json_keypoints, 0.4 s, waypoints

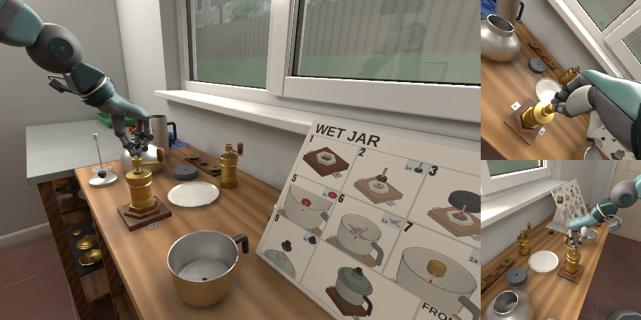R 563 74 966, 0 0 -100, 99 12 0, 0, tips 15 42 124, 24 50 125, 7 50 125. Base. Camera 398 -480 1152, 62 70 -36, 75 -66 2
{"arm": {"points": [563.4, 74.4, 1086.1, 553.2, 73.3, 966.1, 573.1, 75.6, 966.1], "thumb": [15.3, 41.7, 124.1], "index": [24.1, 50.2, 125.0], "middle": [6.8, 50.0, 125.0]}, "base": [0.0, 0.0, 0.000]}

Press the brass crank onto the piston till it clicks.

{"arm": {"points": [561.1, 74.3, 1073.4, 552.2, 72.9, 953.3, 572.0, 75.3, 953.5], "thumb": [15.4, 44.4, 123.2], "index": [23.8, 48.8, 124.3], "middle": [6.4, 47.9, 123.8]}, "base": [-0.4, 0.0, 0.000]}
